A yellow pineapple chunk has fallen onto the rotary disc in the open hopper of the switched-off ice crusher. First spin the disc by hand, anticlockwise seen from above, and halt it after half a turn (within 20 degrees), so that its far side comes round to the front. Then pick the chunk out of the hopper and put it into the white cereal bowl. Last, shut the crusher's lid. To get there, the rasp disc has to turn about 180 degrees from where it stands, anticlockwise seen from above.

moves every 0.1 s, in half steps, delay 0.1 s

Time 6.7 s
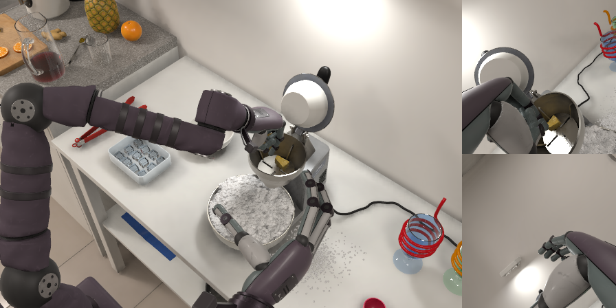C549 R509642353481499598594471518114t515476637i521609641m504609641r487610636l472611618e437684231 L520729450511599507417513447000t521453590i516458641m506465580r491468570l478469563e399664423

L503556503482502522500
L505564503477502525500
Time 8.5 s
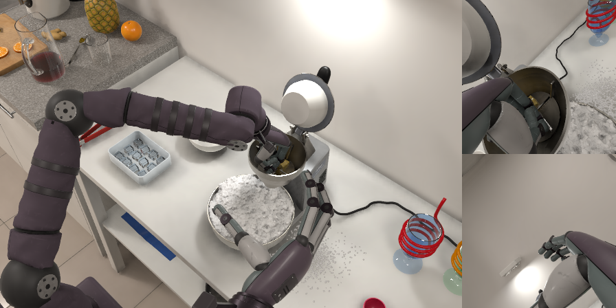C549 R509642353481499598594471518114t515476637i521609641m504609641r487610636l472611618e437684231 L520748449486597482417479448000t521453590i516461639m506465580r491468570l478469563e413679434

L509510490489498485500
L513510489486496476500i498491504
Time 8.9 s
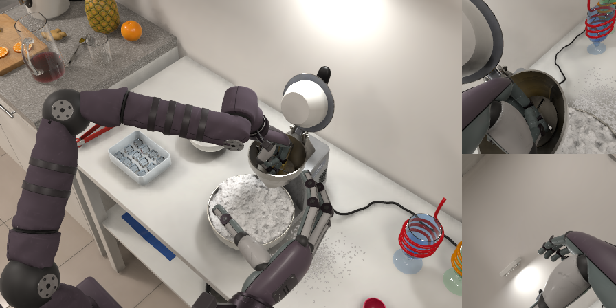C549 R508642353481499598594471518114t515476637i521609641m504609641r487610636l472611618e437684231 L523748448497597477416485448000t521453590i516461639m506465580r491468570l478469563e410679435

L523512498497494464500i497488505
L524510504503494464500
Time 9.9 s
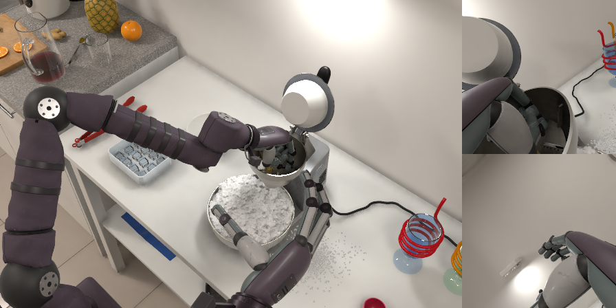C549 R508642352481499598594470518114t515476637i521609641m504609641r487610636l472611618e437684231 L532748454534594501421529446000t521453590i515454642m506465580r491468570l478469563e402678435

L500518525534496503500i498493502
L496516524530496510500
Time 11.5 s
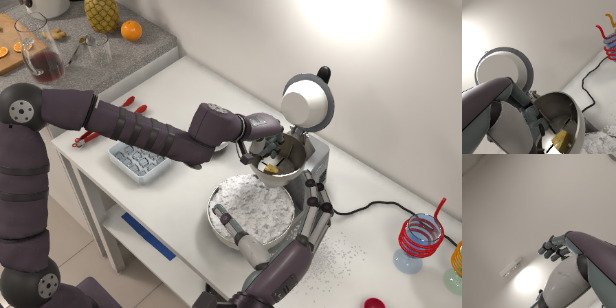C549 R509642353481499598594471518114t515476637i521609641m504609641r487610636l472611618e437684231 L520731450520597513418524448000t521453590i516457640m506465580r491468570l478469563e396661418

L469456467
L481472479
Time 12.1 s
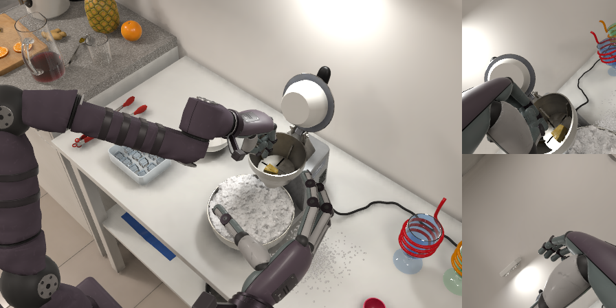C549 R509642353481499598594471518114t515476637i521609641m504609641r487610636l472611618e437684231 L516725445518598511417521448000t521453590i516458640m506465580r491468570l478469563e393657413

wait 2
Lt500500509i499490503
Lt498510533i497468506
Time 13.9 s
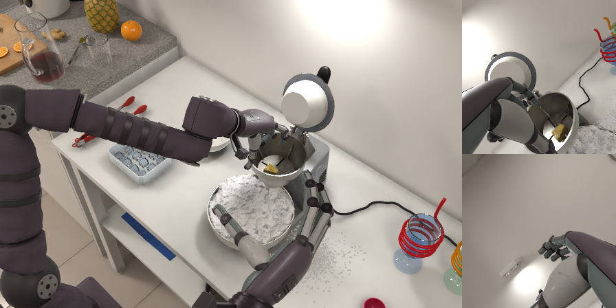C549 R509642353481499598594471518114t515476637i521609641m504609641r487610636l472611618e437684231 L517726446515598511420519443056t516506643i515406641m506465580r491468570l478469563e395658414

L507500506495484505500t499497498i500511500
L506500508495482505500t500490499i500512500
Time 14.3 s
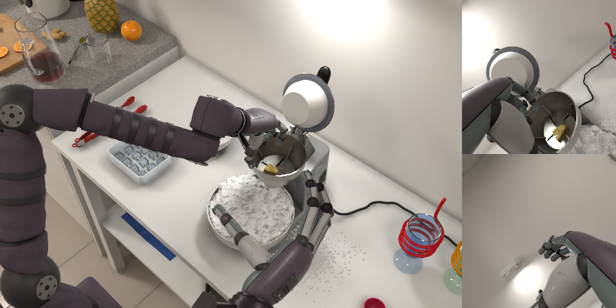C549 R509642353481499598594471517114t515476637i521609641m504609641r487610636l472611618e437684231 L518726447512599509425515436042t515500640i515421641m506465580r491468570l478469563e399659416

L507502506497484505500t500491500i500506500
L507502506497484505500t500492500i500506500
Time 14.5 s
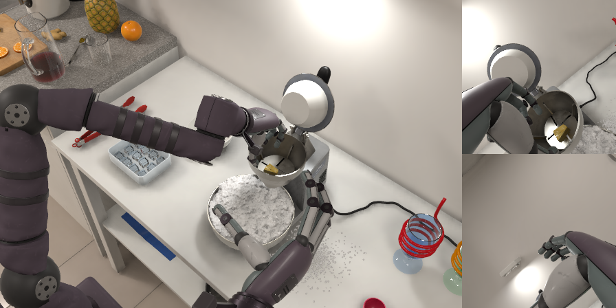C549 R509642353482499598594471517114t515476637i521609641m504609641r487610636l472611618e437684231 L518726448510599509428513432033t515495640i515429641m506465580r491468570l478469563e401660416

L506500508497484505500t500494500
L506502508497484505500t500494500
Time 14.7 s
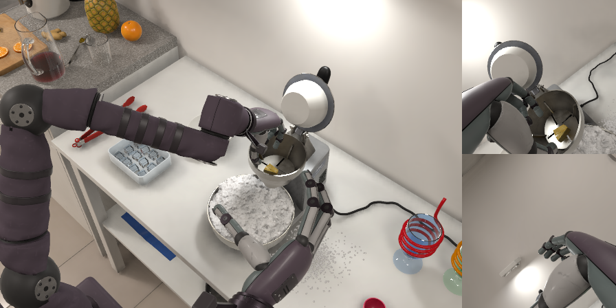C549 R509642353482499598594471517114t515476637i521609641m504609641r487610636l472611618e437684231 L519726448508599508431511429026t515489640i515431641m506465580r491468570l478469563e403661417

L506502508497484505500t500501500i500505499
L507506506497484503500t500503500i500501500
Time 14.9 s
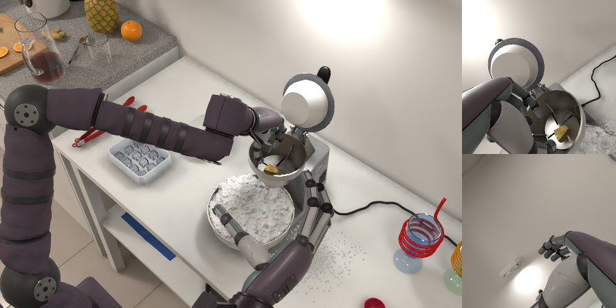C549 R509642353482499598594471517114t515476637i521609641m504609641r487610636l472611618e437684231 L519727449506600507434510426023t515486640i515433641m506465580r491468570l478469563e405661418

L507512506497486503500t500499500i500501500
L505520505t501489499i501507498m500500498r500500498l500499498
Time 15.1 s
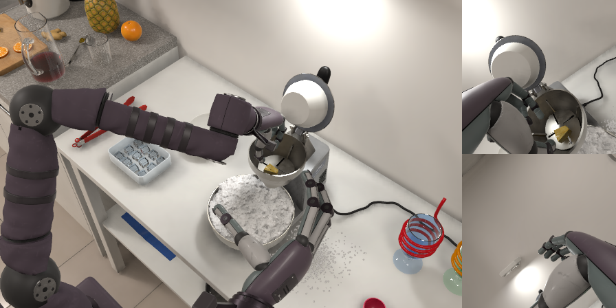C549 R509642353482499598594471517114t515476637i521609641m504609641r487610636l472611618e437684231 L520727449505600506437508423024t515489640i515435641m506465580r491468570l478469563e407662418

L503524505498496501500t500494500i500499500m500500501r500501500l500499500
L501526504498498501500m500500501
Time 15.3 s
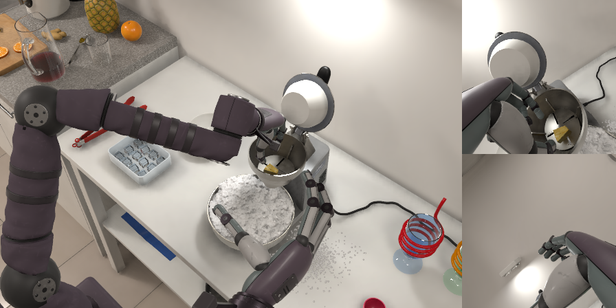C549 R509642353481499598594471517114t515476637i521609641m504609641r487610636l472611618e437684231 L520729450504600506439507421016t516482640i516438640m506465579r491468569l478468562e408663419

L501528504i499494501r500500501l500500501
L501528504498500501500
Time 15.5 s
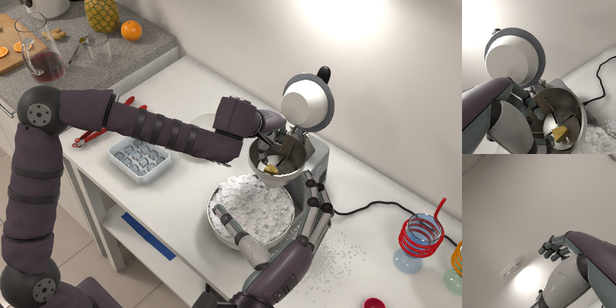C549 R509642353481499598594471518114t515476637i521609641m504609641r487610636l472611618e437684231 L521731450504600505439506421018t515482640i515434640m506465580r491469570l478468562e408664419

L501528502t500501500
L501528502
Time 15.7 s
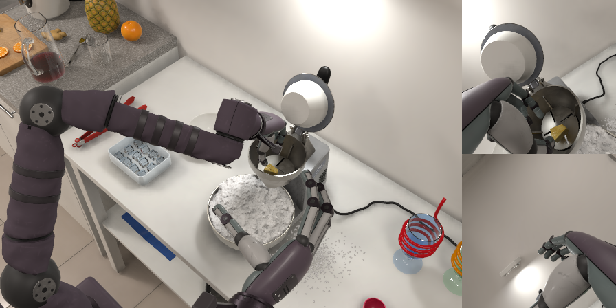C549 R509642353481499598594471518114t515476637i521609641m504609641r487610636l472611618e437684231 L521733450503600505439506421019t515483640i515433640m506465580r491468570l478468562e409664420

L501526502
hold
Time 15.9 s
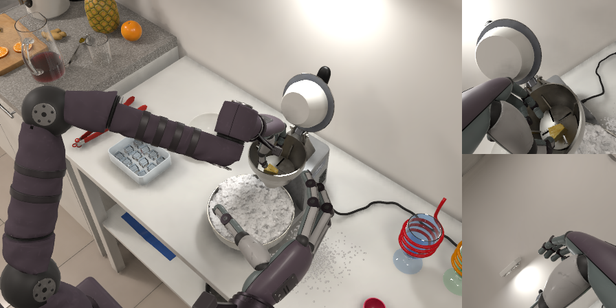C549 R509642353481499598594471518114t515476637i521609641m504609641r487610636l472611618e437684231 L521736451503600504439505421019t515483640i515433640m506465580r491468570l478468562e410665421

L500508500
L498502500500500502500
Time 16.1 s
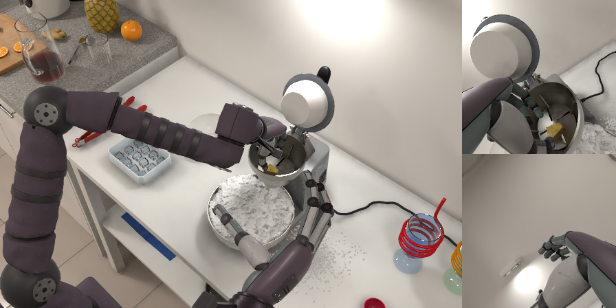C549 R509642353481499598594471518114t515476637i521609641m504609641r487610636l472611618e437684231 L521737451503600504439505421020t515483640i515433640m506465580r491468570l478468562e410665421

hold
hold
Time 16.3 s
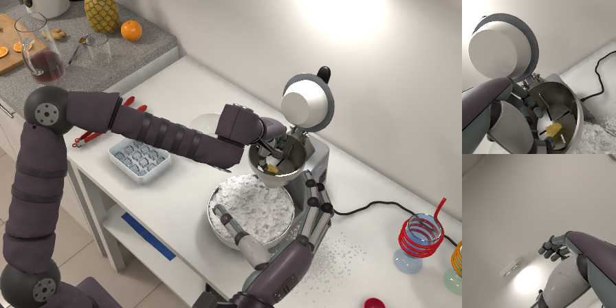C549 R509642353481499598594471518114t515476637i521609641m504609641r487610636l472611618e437684231 L521737451503600504439505421020t515483640i515433640m506465580r491468570l478468562e410665421

hold
L501512502492498506500
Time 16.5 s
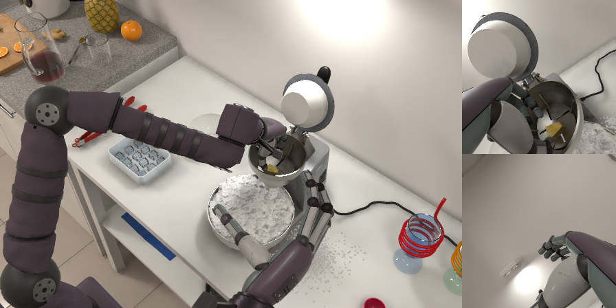C549 R509642353481499598594471518114t515476637i521609641m504609641r487610636l472611618e437684231 L521737451502600504439504421020t515483640i515433640m506465580r491468570l478468562e410665421

L505526503485498511500
L509538506478496515500
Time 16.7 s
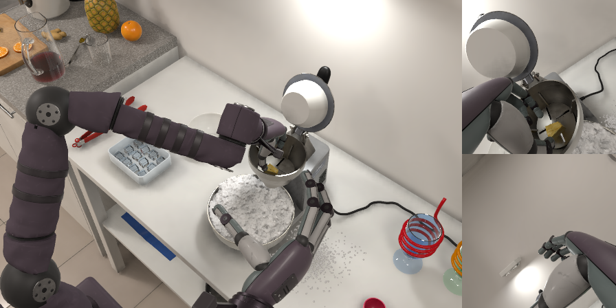C549 R509642353481499598594471518114t515476637i521609641m504609641r487610636l472611618e437684231 L521739451500600501439501420020t515483640i515433640m506465580r491468570l478468562e412666422

L507540506477498517500
L507536506480498515500
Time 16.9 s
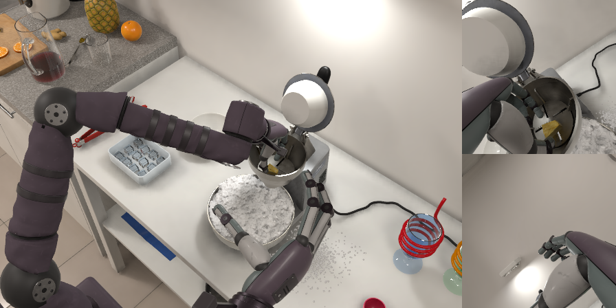C549 R509642353482499598594471517114t515476637i521609641m504609641r487610636l472611618e437684231 L522742451496600494440493420020t515483640i515433640m506465580r491468570l478468562e415669424

L505528505482500514500
L503518503
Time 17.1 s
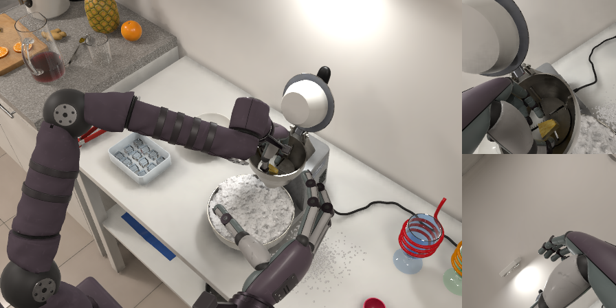C549 R509642353482499598594471517114t515476637i521609641m504609641r487610636l472611618e437684231 L522745451492599489441486420020t515483640i515433640m506465580r491468570l478468562e418672426

hold
L498504500
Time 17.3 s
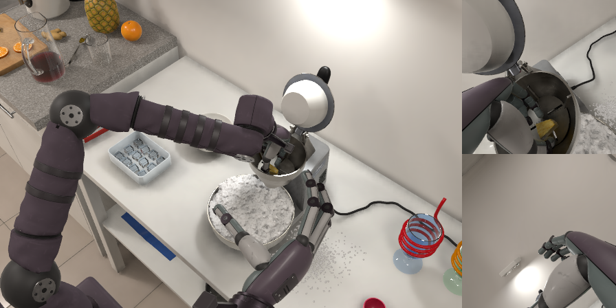C549 R509642353482499598594471517114t515476637i521609641m504609641r487610636l472611618e437684231 L522746452490599486441483421020t515483640i515433640m506465580r491468570l478468562e419673426

hold
hold
Lt500494500i500505500
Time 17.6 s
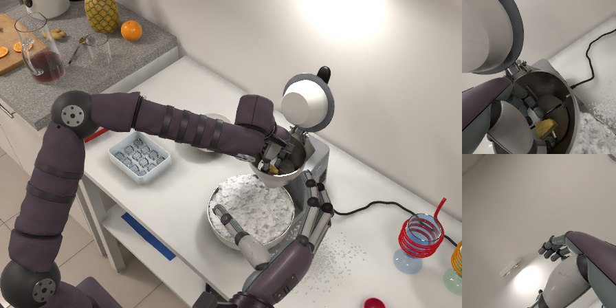C549 R509642353481499598594471518114t515476637i521609641m504609641r487610636l472611618e437684231 L522746451490598486441483421020t515483640i515433640m506465580r491468570l478468562e419673426

L498498500
Li500505500
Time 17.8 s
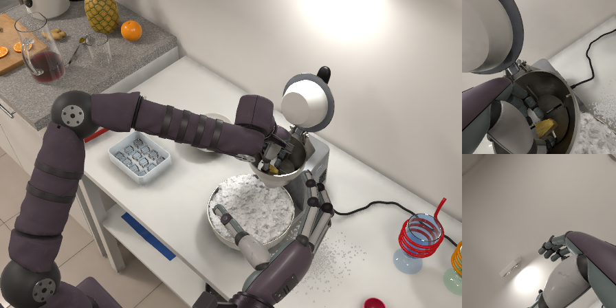C549 R509642353481499598594471518114t515476637i521609641m504609641r487610636l472611618e437684231 L522746452490598486441483421014t515479640i515436641m506465580r491468570l478468562e419673426

Lt500495500i500505500
Lt500496500i500505500
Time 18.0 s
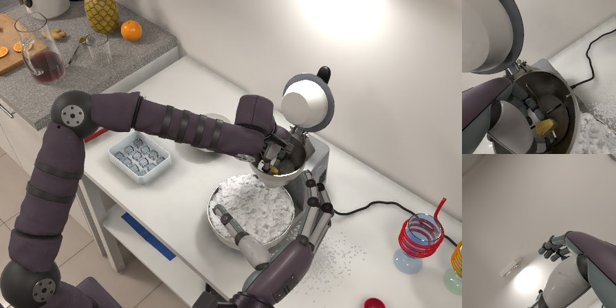C549 R509642353481499598594471518114t515476637i521609641m504609641r487610636l472611618e437684231 L522746451490598486441483421011t515477640i515438641m506465580r491468570l478468562e419673426

Lt500495500i500505500
Lt500495500i500505500
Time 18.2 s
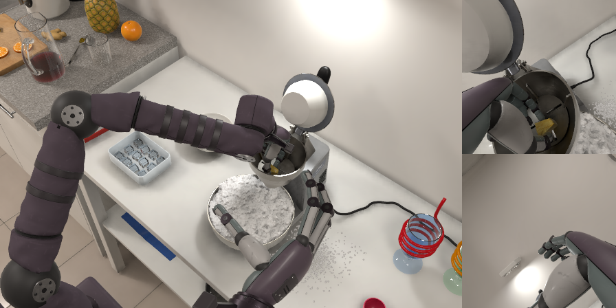C549 R509642353481499598594471518114t515476637i521609641m504609641r487610636l472611618e437684231 L522746451490599486441483421007t515475640i515440641m506465580r491468570l478468562e419673426

Lt500498499i500503499
Lt500495498i501506497m500500498r500500498l500500499
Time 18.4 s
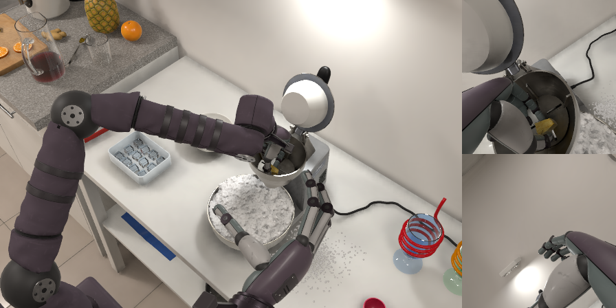C549 R509642353481499598594471518114t515476637i521609641m504609641r487610636l472611618e437684231 L522746451490599486441483421006t515474640i515441641m506465580r491468570l478468562e419673426

Lt500491497i501510496m500500496r500500496l500500497
hold
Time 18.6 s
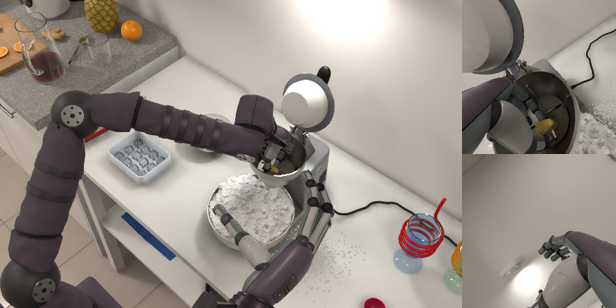C549 R509642353481499598594471518114t515476637i521609641m504609641r487610636l472611618e437684231 L522746451490599486441483421005t515473639i515442640m506465578r491468568l478468561e419673426

Lt501491498m500500496r500500496l500500497
L497488497505500495500t501491498i501509497m500500496r500499496l500500497
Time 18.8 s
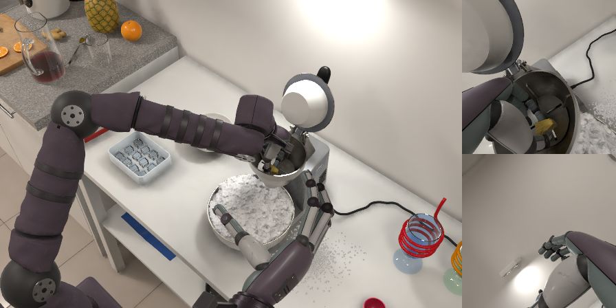C549 R509642353481499598594471518114t515476637i521609641m504609641r487610636l472611618e437684231 L522746451490599486441483421004t515473639i515443640m507465576r491468566l478468559e419673426

L493468494516500487500t501490498i501510497m500500496e471476486
L486446490526500480500m500500496r500499497l500499497e451456473
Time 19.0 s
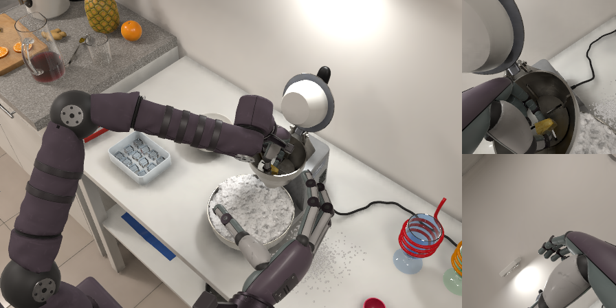C549 R509642353481499598594471518114t515476637i521609641m504609641r487610636l472611618e437684231 L522745451492599489441486421004t515473639i515443640m507465573r491467563l478468557e418672426

L478428488534500474500m500500496r500499497l500499497e434444460
L467416493536500472500i502511496m500500496r500499497e422438451
